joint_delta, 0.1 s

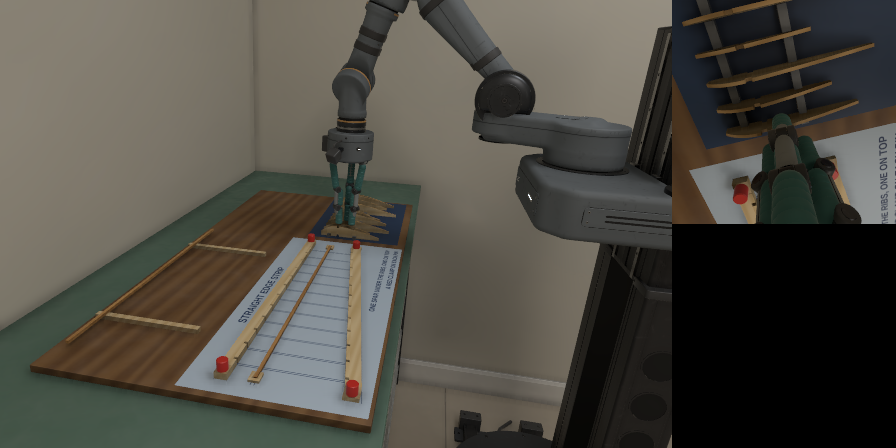R joints 25 -19 34 126 -5 22 47, 505 -99 861, 1 0 -100, -87 -50 -1, 18. Torso joints 770. Base. Camera 331 940 1224, 18 -92 -34, -98 -20 4

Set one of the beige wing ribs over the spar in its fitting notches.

R497501500500494498507500
